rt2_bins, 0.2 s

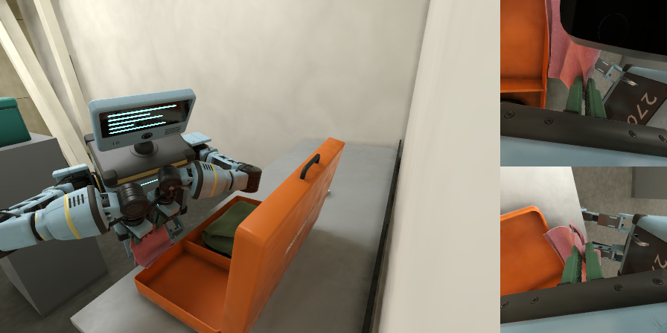R 330 -145 169, -44 -4 -90, -85 -29 43, 8. L 295 -58 170, -37 -24 -90, -86 -28 43, 7. Base. Camera 1099 -240 678, -73 56 -39, 63 77 -7

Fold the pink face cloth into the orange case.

0 127 127 118 127 132 128 243 126 127 117 127 132 128 245 128 128 128
